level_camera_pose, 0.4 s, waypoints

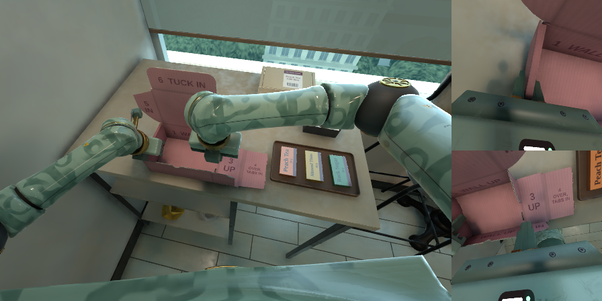R -19 459 300, 4 97 23, 98 1 -20, 0. L -231 555 392, 10 88 46, 98 -1 -21, 9. Base. Camera 584, 0 82 57, 100 0 0
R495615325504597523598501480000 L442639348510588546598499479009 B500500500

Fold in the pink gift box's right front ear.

R499625312501600507598500480000 L442639348510588546598499479005
